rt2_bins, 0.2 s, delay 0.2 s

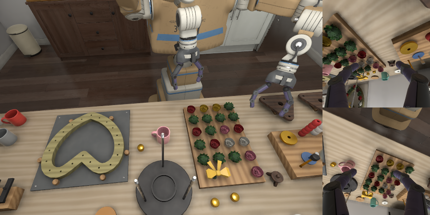R 420 -112 188, 22 5 -97, -24 97 0, 89, tips 0 -56 146, 0 50 147. L 571 170 138, 43 -30 -85, 57 82 0, 90, tips 0 56 146, 0 -51 147. Base. Camera 888 -304 655, -61 11 -79, 18 98 -1

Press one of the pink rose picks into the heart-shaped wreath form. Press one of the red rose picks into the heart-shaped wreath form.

0 147 153 114 134 111 147 132 128 132 128 128 125 128 142 134 125 127 126 129 129 128 124 128 128 133 128 128 128 128
